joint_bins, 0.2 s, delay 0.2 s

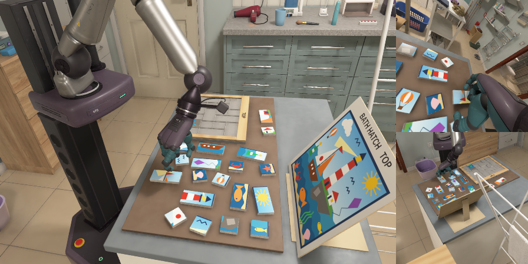R joints -22 41 -15 102 147 -54 -51, 496 -34 57, 0 0 -100, -11 -99 0, 37, tips 15 11 113, 15 83 114, 6 43 74, -10 40 66, -21 39 59. Torso joints 718. Camera 883 -477 579, -48 66 -58, 83 55 -5

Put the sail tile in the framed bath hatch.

155 144 143 101 122 115 131 100 128 128 128 128 128 128 128 128 128 128 128 128 128 128 128 129
